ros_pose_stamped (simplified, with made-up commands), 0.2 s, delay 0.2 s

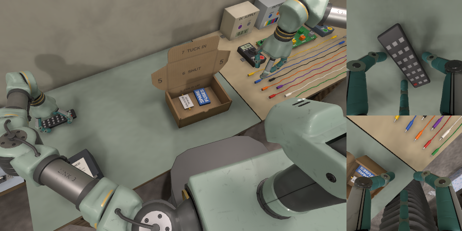R 441 -298 199, 0 0 -100, -94 -34 0, 44, tips 0 -30 146, 26 15 146, -26 15 146. L 566 531 20, 0 0 -100, 98 22 0, 80, tips 0 48 147, 41 -24 146, -42 -24 146. Base. Camera 18 195 763, 50 -16 -85, -29 -96 1
right_pose: {position: {x: 0.4410, y: -0.2983, z: 0.1994}, orientation: {x: -0.819, y: 0.573, z: 0.000, w: 0.001}}
right_gripper: {position: 0.0442}
right_thumb: {thumb_x: 0.0000, thumb_y: -0.0302, thumb_z: 0.1465}
right_index: {index_x: 0.0260, index_y: 0.0150, index_z: 0.1465}
right_middle: {middle_x: -0.0262, middle_y: 0.0147, middle_z: 0.1461}
left_pose: {position: {x: 0.5662, y: 0.5315, z: 0.0198}, orientation: {x: 0.625, y: 0.780, z: 0.002, w: 0.001}}
left_gripper: {position: 0.0802}
left_thumb: {thumb_x: 0.0000, thumb_y: 0.0484, thumb_z: 0.1465}
left_index: {index_x: 0.0414, index_y: -0.0241, index_z: 0.1465}
left_middle: {middle_x: -0.0415, middle_y: -0.0239, middle_z: 0.1464}
base: {forward: 0.0000, left: 0.0000, turn_left: 0.000}

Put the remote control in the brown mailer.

right_pose: {position: {x: 0.4411, y: -0.2982, z: 0.1994}, orientation: {x: -0.820, y: 0.573, z: 0.000, w: 0.002}}
right_gripper: {position: 0.0438}
right_thumb: {thumb_x: 0.0000, thumb_y: -0.0300, thumb_z: 0.1464}
right_index: {index_x: 0.0263, index_y: 0.0148, index_z: 0.1470}
right_middle: {middle_x: -0.0257, middle_y: 0.0144, middle_z: 0.1460}
left_pose: {position: {x: 0.5670, y: 0.5319, z: 0.0155}, orientation: {x: 0.625, y: 0.780, z: 0.002, w: 0.002}}
left_gripper: {position: 0.0699}
left_thumb: {thumb_x: 0.0000, thumb_y: 0.0426, thumb_z: 0.1467}
left_index: {index_x: 0.0365, index_y: -0.0210, index_z: 0.1465}
left_middle: {middle_x: -0.0367, middle_y: -0.0208, middle_z: 0.1464}
